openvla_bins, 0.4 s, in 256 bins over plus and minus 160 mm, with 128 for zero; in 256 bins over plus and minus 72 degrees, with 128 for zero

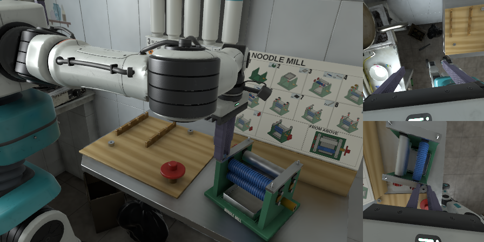R 111 85 708, -2 88 48, -66 34 -67, 23. L -528 -315 919, -2 88 47, 87 25 -42, 128. Base. Camera 578, 2 -88 -47

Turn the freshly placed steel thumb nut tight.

128 128 128 126 188 161 25 128 128 128 128 128 128 255 128 128 128
